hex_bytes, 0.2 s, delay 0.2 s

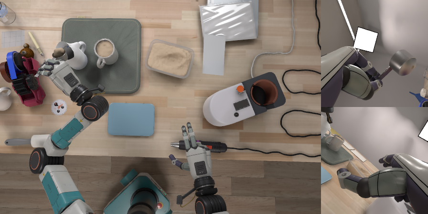R 95 871 -40, -10 87 49, -17 -50 85, 85, tips 82 26 99, 24 124 108, 4 129 114, -8 29 64, -16 31 56. L -387 806 228, -87 36 34, 5 75 -66, 0, tips 16 -41 121, 22 -54 121, 6 -51 122, -13 -49 119, -28 -50 106. Camera 1957, 0 99 11, 100 0 0

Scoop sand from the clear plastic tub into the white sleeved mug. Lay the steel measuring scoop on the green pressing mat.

7FF80E8088008047FA1548008008008008008008008008008008008008008008007FA80781A7FC7FA7FDFFF8008008008027EC7FF7FC80F7EF800800800800800800
